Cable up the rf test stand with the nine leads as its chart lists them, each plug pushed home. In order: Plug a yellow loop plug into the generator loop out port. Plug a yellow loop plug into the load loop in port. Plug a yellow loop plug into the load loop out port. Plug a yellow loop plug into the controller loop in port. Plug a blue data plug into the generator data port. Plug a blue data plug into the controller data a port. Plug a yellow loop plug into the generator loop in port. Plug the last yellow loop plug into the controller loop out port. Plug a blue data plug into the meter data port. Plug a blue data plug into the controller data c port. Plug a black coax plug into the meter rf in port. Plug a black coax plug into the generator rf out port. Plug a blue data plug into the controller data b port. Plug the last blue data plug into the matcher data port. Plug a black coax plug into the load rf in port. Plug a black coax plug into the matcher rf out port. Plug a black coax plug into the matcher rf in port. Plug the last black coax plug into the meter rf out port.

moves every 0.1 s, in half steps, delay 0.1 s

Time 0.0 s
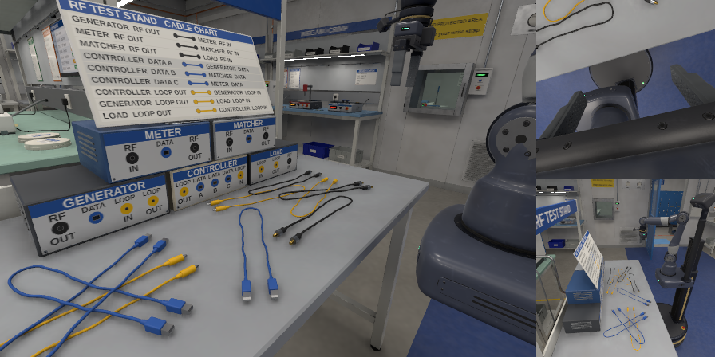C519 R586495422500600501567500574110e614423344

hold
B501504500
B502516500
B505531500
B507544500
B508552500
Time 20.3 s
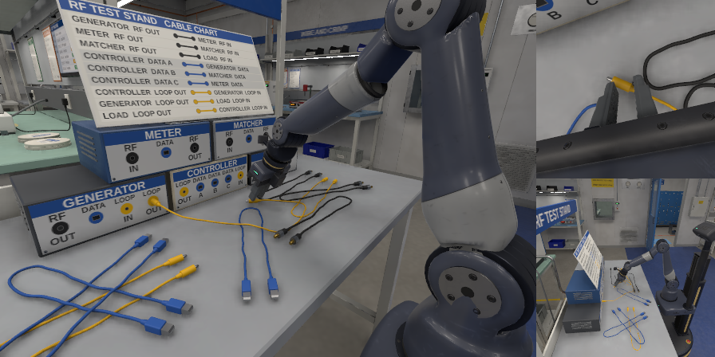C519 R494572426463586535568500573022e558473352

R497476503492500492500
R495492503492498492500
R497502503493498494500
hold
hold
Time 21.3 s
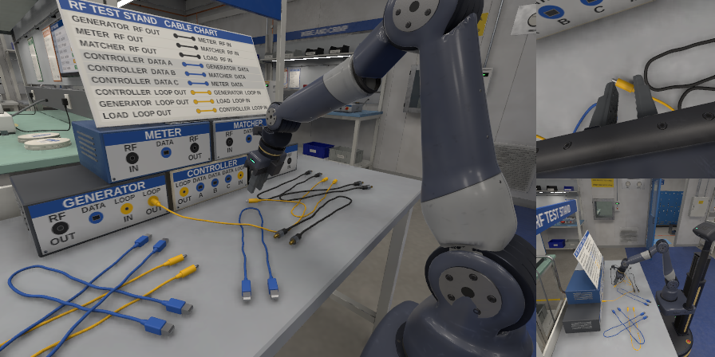C519 R493567427468590528565500576022e557473353

R499482496500438500500
R499478496499430502500
R499480496499426502500
R499488498500428500500
R499500498500436500500
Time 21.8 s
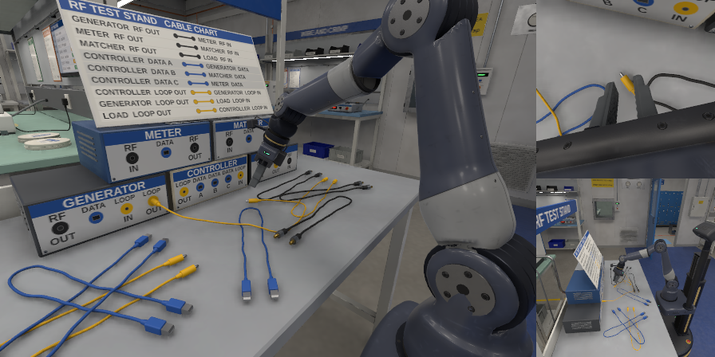C519 R492562426458591506514500599022e558474358

R501520498500460500500
R502534499500486500500
R501526498
hold
hold
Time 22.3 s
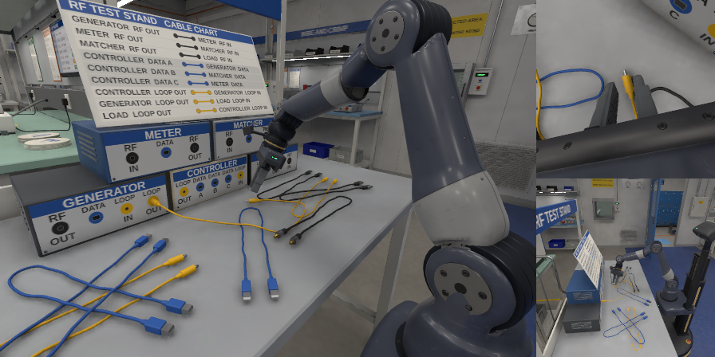C519 R492567426459591493483500599022e556478364

hold
R502512499
R502524499
R502530499499502502500
R500530500
R501528498
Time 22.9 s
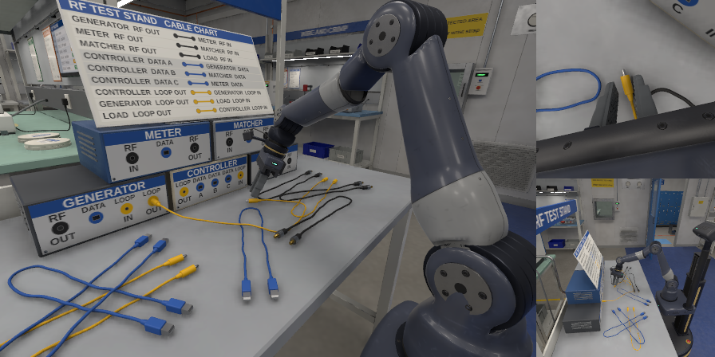C519 R492572426458591494484500599022e555479366

R501520498
R502510499
R502502501500500500478
hold
hold
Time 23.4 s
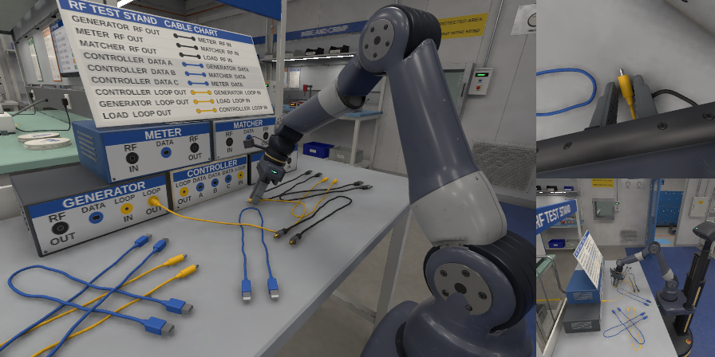C519 R492576426458590494484500599021e554480367

hold
R501498498
R501484498
R502464501500502500500
R508440508500508500500
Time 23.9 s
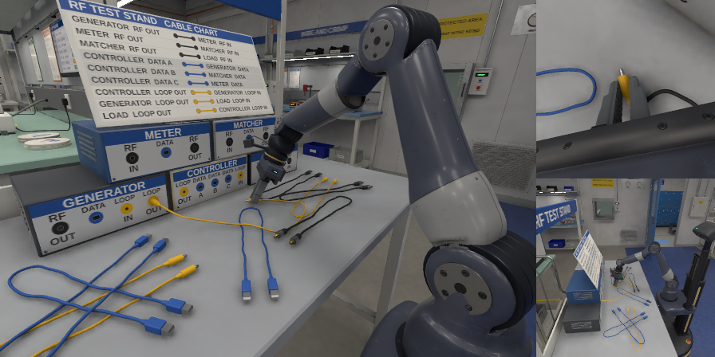C519 R492575426458590493484500599012e554480367

R515426521500518500500
R530434545500538500500
R544454567500558500500
R553472576500566500500
R556482579501568498500
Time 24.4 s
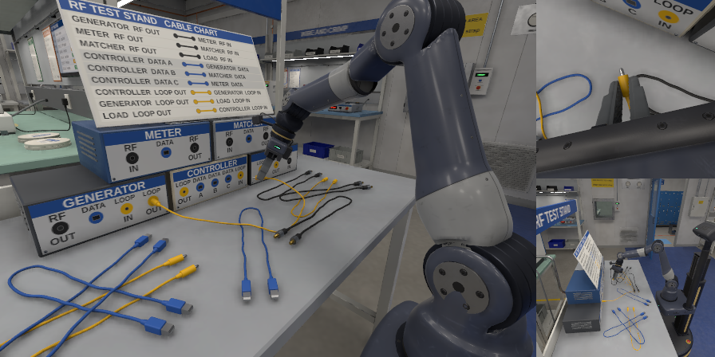C519 R498560435458590505512500599012e559476362

R556496579501568498500
R548508577502564501500
R524524566502546501500
R500536554500526500500
R482532537501512498500
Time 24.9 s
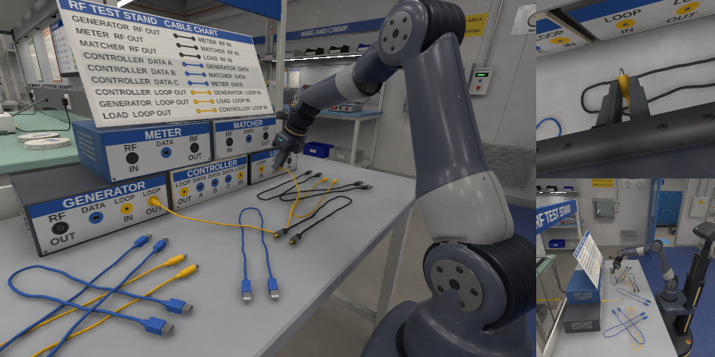C519 R510560456467590527564500577011e561478367

R479518524
R487508511
hold
hold
hold
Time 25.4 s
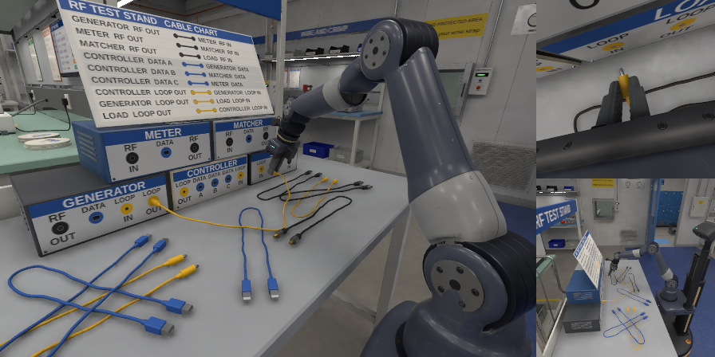C519 R506565462469591529568500574011e557483373

hold
R492498506
R484498512
R481498516499498502500
R481498516
R486498513
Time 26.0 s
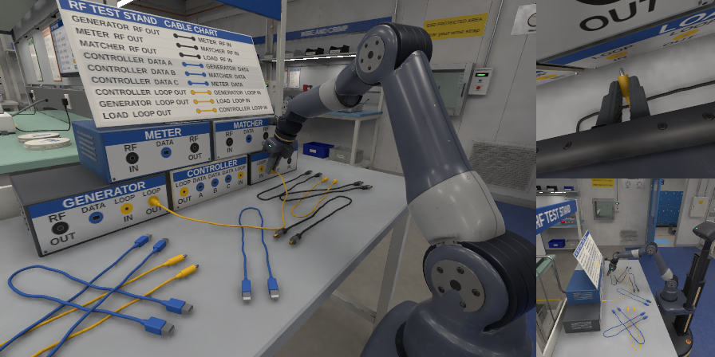C519 R503565464468591528567500574011e556484375

R487498511
R486498513
R483496516
R480498520
R478498521
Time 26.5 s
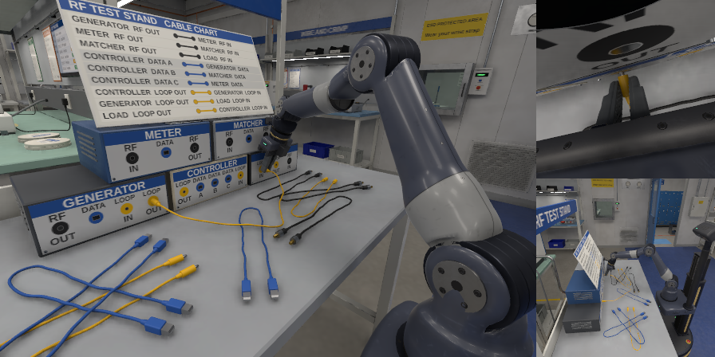C519 R500565467469591527567501574011e553488379

R483498516
hold
R492498508
R500496500
R502496499
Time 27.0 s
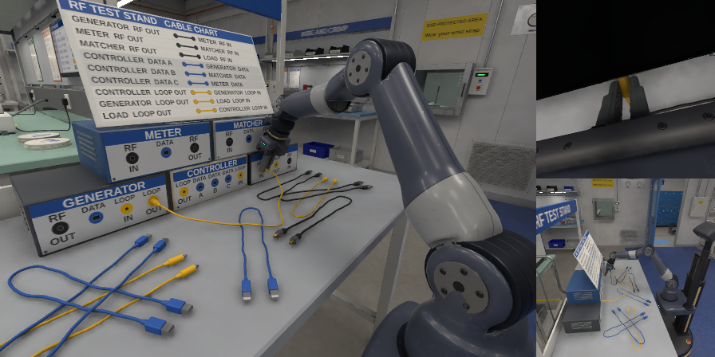C519 R499565468469591527567501574011e553488379

hold
R500496500
hold
R500496500502500501510
hold
hold
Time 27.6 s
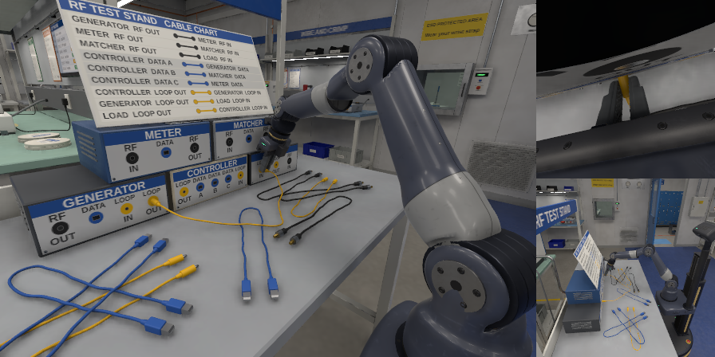C519 R499565468469591528567500574011e553488379

hold
hold
hold
R503496497
R508484492
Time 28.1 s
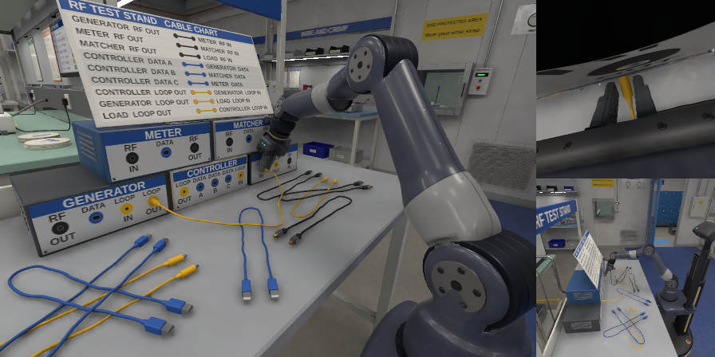C519 R499565468468590529567500574021e553488378

R519470484
R541456471500506500500
R563452465500514500500
R586470481500536500500
R600494505500558500500
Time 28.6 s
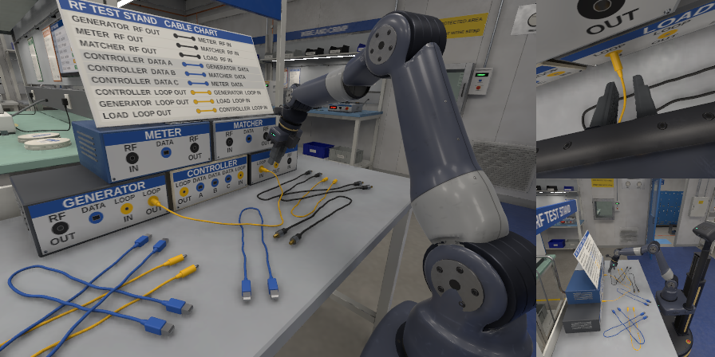C519 R510556462471590532573500568021e558481371

R603508517498568499500
R605510517498570499500
R606508515501570498500
R606508515501570498500
R607508518501572498500
